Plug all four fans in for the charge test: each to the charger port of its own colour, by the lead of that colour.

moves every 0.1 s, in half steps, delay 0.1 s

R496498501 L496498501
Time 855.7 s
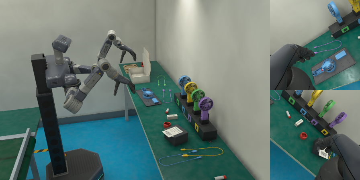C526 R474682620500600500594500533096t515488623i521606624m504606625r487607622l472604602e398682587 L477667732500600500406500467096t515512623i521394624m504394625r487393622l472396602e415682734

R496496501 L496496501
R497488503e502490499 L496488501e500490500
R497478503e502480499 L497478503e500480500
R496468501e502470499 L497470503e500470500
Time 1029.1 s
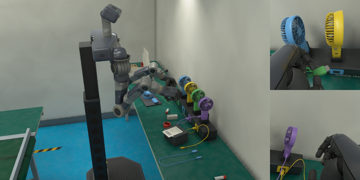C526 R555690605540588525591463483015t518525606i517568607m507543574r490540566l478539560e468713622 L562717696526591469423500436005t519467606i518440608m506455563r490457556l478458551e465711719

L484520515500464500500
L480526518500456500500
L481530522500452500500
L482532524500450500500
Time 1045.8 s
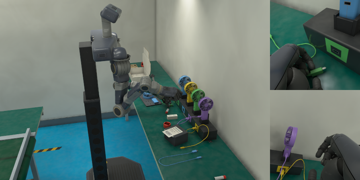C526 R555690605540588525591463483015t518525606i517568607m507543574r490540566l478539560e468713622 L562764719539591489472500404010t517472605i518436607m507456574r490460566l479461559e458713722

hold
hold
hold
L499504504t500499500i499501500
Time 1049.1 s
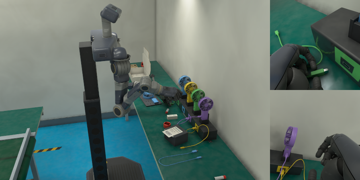C526 R555690605540588525591463483015t518525606i517568607m507543574r490540566l478539560e468713622 L563766727540592496489500401009t518471606i521438608m507457570r490460562l478460555e464712720

Lr500500502l501501503
Li498499500r500500502l500500502
Li499500500
Ll500500501
hold
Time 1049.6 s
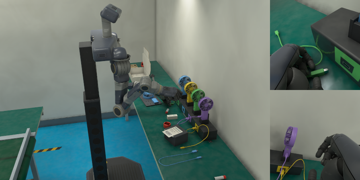C526 R555690605540588525591463483015t518525606i517568607m507543574r490540566l478539560e468713622 L563766727540591496489500401010t518471606i518435608m507457574r490460566l479461559e464712720

hold
L498490499
L498484499
L498480501
L499480504t500499500
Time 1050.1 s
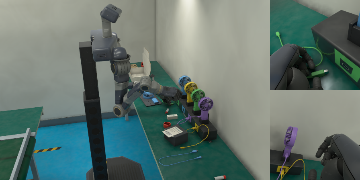C526 R555690605540588525591463483015t518525606i517568607m507543574r490540566l478539560e468713622 L563764726540591496489500401010t518471606i518435608m507457574r490460566l479461559e463712720

L500484515500512500500t500497499i500503499
L500494523500522500500t500498500i500502500
L501500527499516498500t500497499i500503499
L503502524t500501500i499500500
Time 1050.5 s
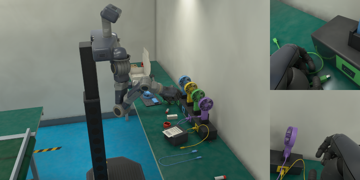C526 R555690605540588525591463483015t518525606i517568607m507543574r490540566l478539560e468713622 L564762730539592492479500402007t518469606i518437608m507457574r490460566l479461559e461712721

L502502514t499500500i499500500
L499502504500500500500i500500501
hold
hold
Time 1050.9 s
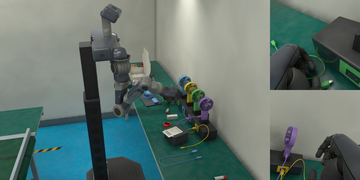C526 R555690605540588525591463483015t518525606i517568607m507543574r490540566l478539560e468713622 L564763732540591491478500402006t517468606i518438608m507457574r490460566l479461559e460712722

L498502501
L498506499i500500499
L498504492
L496500487
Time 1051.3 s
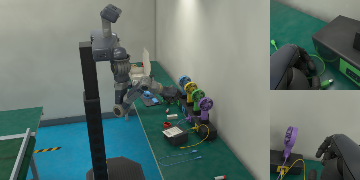C526 R555690605540588525591463483015t518525606i517568607m507543574r490540566l478539560e468713622 L564763732540591491478500402005t517467605i518438608m507457574r490460566l479461559e460712722

L495500483
L495502483t500502501
L493506483t500503502
L494510485t500504503
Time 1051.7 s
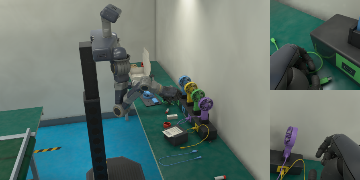C526 R554690605540588525591463483015t518525606i517568607m507543574r490540566l478539560e468713622 L563763728540591491478500403006t518468605i518438607m507457574r490460566l479461559e460712722

L495510483
L494506479t500501500
L493506481t500499499
L494506487
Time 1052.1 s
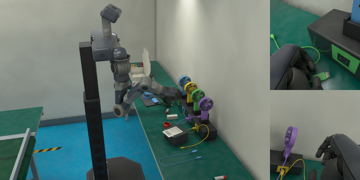C526 R555690605540588525591463483015t518525606i517568607m507543574r490540566l478539560e468713622 L563765724540591491478500402006t518468606i518438607m507457574r490460566l479461559e460712721

L495506491
L496508493t499502502
L496508495
L497510497
